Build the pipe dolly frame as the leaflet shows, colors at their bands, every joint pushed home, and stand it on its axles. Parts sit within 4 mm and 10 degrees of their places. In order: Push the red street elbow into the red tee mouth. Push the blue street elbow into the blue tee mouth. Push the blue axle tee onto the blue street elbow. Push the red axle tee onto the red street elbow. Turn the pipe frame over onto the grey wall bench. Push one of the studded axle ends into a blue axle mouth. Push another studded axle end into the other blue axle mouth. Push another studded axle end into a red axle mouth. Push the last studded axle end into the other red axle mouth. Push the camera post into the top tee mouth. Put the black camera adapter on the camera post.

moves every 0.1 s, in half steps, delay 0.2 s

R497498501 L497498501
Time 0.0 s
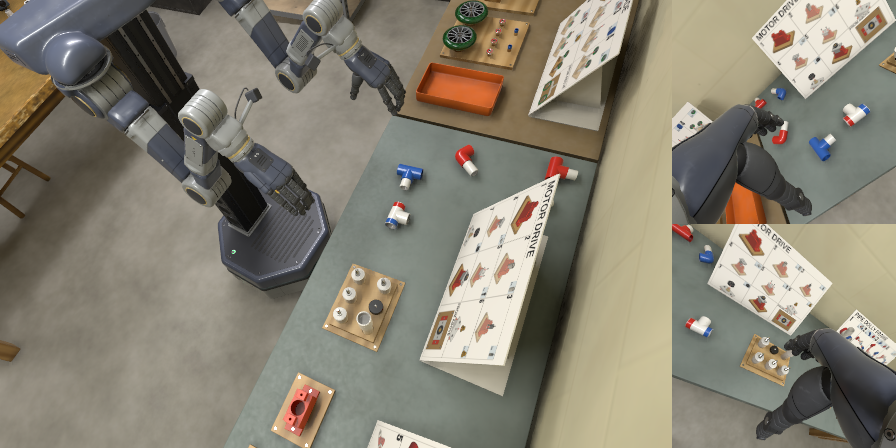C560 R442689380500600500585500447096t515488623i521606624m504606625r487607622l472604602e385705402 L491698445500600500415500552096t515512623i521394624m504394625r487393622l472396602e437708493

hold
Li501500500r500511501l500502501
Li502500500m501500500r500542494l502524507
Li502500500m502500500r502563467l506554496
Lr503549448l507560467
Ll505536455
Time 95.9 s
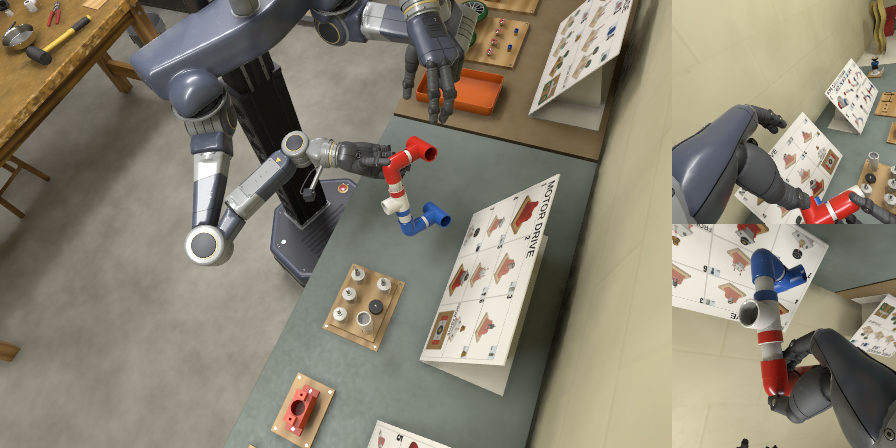C560 R502687391570438465568572509033t515522624i524566625m506574625r490543556l478542551e392708360 L515644388486591461458530586092t515507624i524400626m507400625r490460566l479461559e538670466

R522522562445462489500
R523518554449466490500
R520514548452470491500
R519514540458474495500e491590560
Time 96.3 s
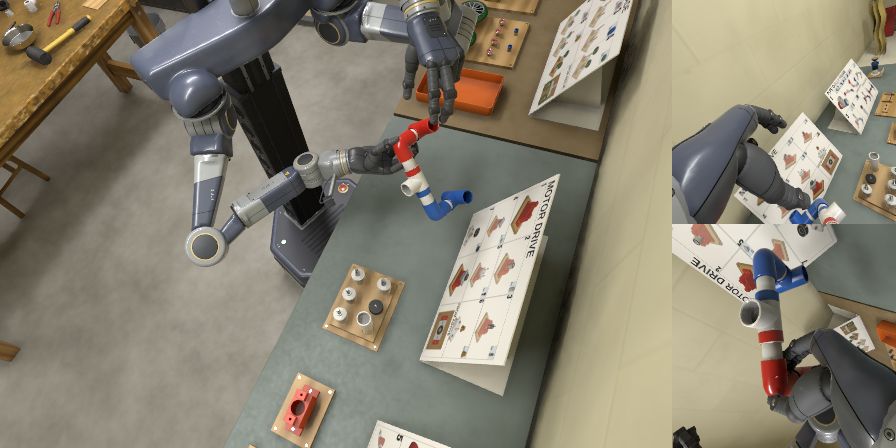C560 R508692407568427513573568501033t515522624i523566625m506574625r490543556l478542551e389713363 L515644388486591460458531585092t515507624i524400626m507400625r490460566l479461559e538670466

R516512528468480496500e490624598
R510504522475484494500t501530490m499485496e503596587
R507500525475484492500e516552554
R508502526475484494500e523526526
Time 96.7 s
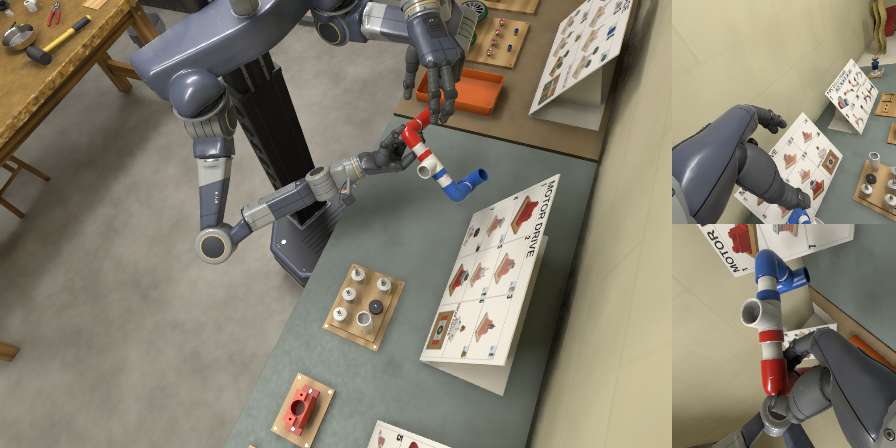C560 R511696416559433544576564496033t516522624i523566625m506573625r490543556l478542551e388733378 L515644388486591460458531585092t515507624i524400626m507400625r490460566l479461559e538670466

R516506535469478492500e537512508
R524512550455470490500e558494489
R528512564447464489500
R530514571445464489500
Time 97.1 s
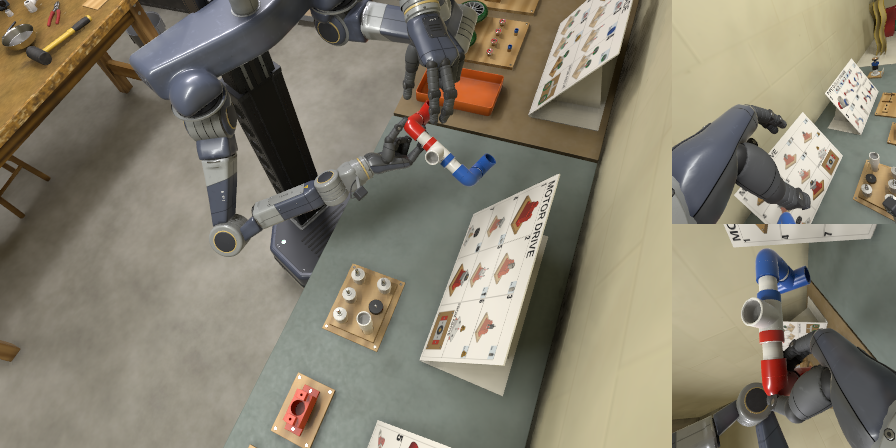C560 R514698424547443567580559494033t516522624i523566625m506573625r490543556l478542551e397735380 L515644388486591460458531585092t515507624i524400626m507400625r490460566l479461559e538670466

R532516576447466487500t499530490
R531516579449468488500
R527514572459474491500
R521512557473482493500
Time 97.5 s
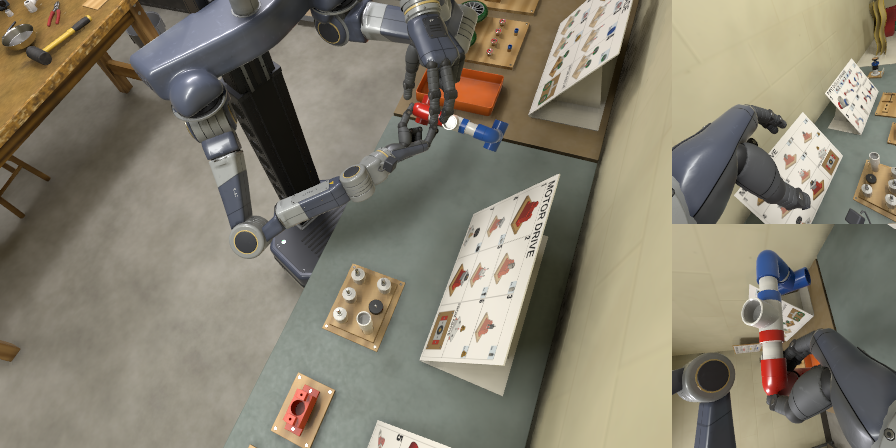C560 R520703441521473594587550495033t516522624i523567625m506573625r490543556l478542551e416725374 L515644388486591460458531585092t515507624i524400626m507400625r490460566l479461559e538670466

R512506535485490495500
hold
R497498501
hold
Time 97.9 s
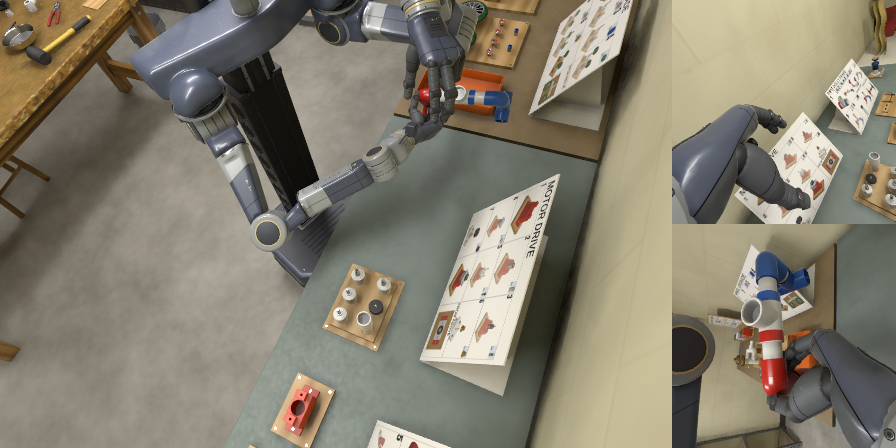C560 R524706452508490599589546498033t516522624i523567625m506573625r490543556l478542551e425719374 L515644389486591460458531585092t515507624i524400626m507400625r490460566l479461559e538670466

hold
Rt498530490
hold
B500498501
